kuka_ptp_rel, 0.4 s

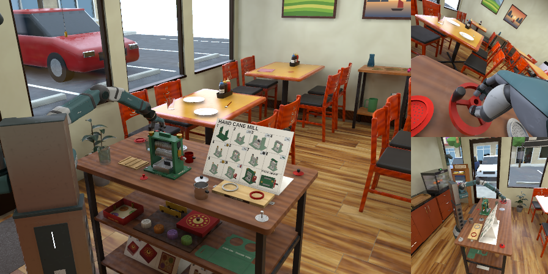R joints 45 67 55 19 18, 621 -534 70, 17 9 -98, 51 -86 2, 21, tips 15 29 124, 23 65 125, 6 65 124. Torso joints 691. Base. Camera -1578 -345 878, 91 -21 -36, -23 -97 -2

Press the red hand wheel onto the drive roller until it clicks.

PTP_REL {A1 -3.13, A2 -6.20, A3 11.94, A4 -8.60, A5 13.06}
GRIP(6.2)
